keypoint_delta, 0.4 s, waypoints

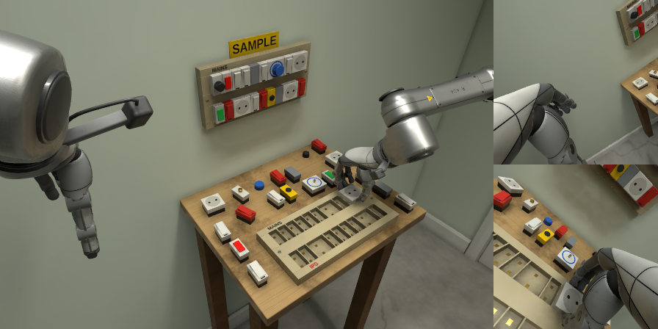R 250 560 634, 5 100 5, -56 -1 83, 45, tips 13 17 134, 25 78 136, 7 78 135, -11 74 130. L -209 290 296, 0 100 0, 56 0 -83, 104, tips 9 10 133, 25 -112 135, 6 -113 135, -11 -113 131. Base. Camera 605, -1 60 80, 100 2 0

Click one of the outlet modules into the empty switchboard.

R502471567504500482486501509t499495500i500511500m500511500r500514501 L501500500499500500499500500 B500500500
